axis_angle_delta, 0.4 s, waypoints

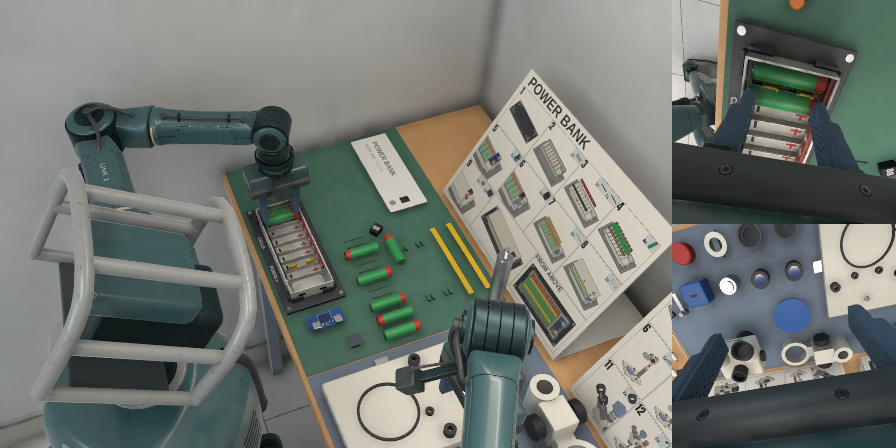R 376 -178 270, 0 0 -100, 0 100 0, 110. L 320 430 47, 0 1 -100, 100 0 0, 49. Base. Camera 85 -511 1125, 23 61 -76, 93 -36 -1

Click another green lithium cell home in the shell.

right position: 0.0 0.0 0.0
left position: 0.0 0.0 -1.2; rotation: -0.73 -0.14 -0.67 0.1
base: 0.0 0.0 0.0
